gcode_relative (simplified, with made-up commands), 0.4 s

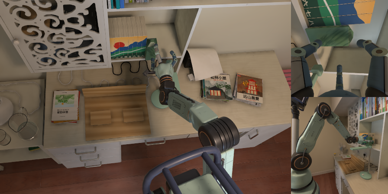R 657 -45 430, 96 -25 -9, -7 -56 83, 100, tips 0 -58 147, 50 29 147, -50 29 146. Base. Camera 33 375 1457, 38 -23 -90, -37 -92 8

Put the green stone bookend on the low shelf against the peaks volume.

G91 G1 X18.7 Y-6.5 Z-1.7 A-3.6 B0.2 C0.2 S99.8
